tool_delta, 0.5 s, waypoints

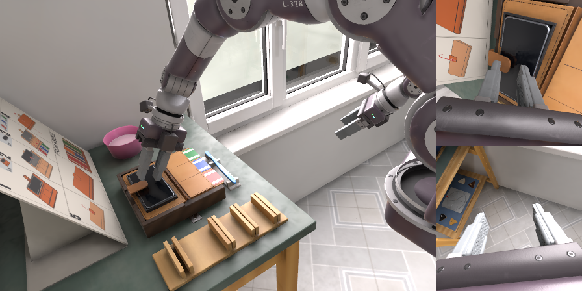R 319 508 784, -61 71 35, 49 -1 87, 69. L -209 420 536, -44 85 -28, 73 52 43, 28. Base. Camera 499, -7 56 83, 99 12 0

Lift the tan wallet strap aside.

R500500500500500500501 L499492513500500500500 B500500500
